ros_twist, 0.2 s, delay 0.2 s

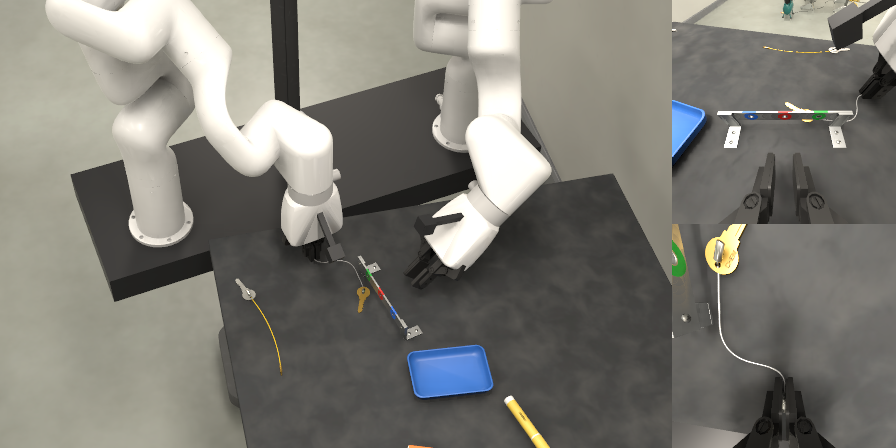R 331 -121 25, 0 0 -100, 6 -100 0, 3. L 475 26 51, 5 -73 -68, -100 -6 -1, 18. Camera 1507 -576 1560, -60 26 -76, 39 92 0

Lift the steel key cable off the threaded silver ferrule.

right_twist: {linear: {x: 0.022, y: -0.031, z: 0.115}, angular: {x: -0.01, y: 0.01, z: -0.37}}
right_gripper: {position: 0.000}
left_twist: {linear: {x: 0.000, y: 0.000, z: 0.000}, angular: {x: 0.00, y: 0.00, z: 0.00}}
left_gripper: {position: 0.018}
